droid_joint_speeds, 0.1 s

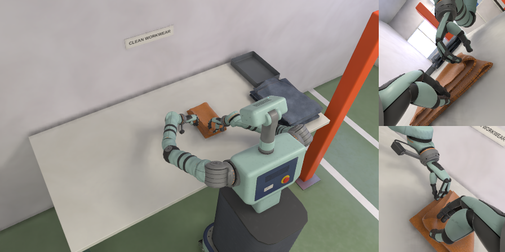R joints 45 26 -39 115 50 -100 87, 499 -27 44, 6 22 -97, 98 14 10, 25, tips 13 22 105, 17 58 105, 4 60 106. L joints 69 32 -55 55 143 -66 -61, 595 26 24, 2 -41 -91, -3 91 -41, 0, tips 12 -36 105, 18 -43 106, 4 -42 105. Torso joints 212. Base. Camera -558 770 1554, 57 -34 -75, -49 -87 3

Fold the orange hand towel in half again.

[-0.08, -0.02, -0.13, 0.03, -0.30, 0.05, 0.00, 0.75, -0.001, -0.046, 0.012, 0.000, 0.026, 0.012, 0.000, 0.012, 0.012, -0.01, -0.02, 0.01, -0.03, 0.00, 0.00, -0.02, 1.00, 0.003, -0.039, -0.008, 0.000, 0.036, -0.009, -0.001, 0.018, -0.010, 0.000, 0.000, 0.000, 0.00]
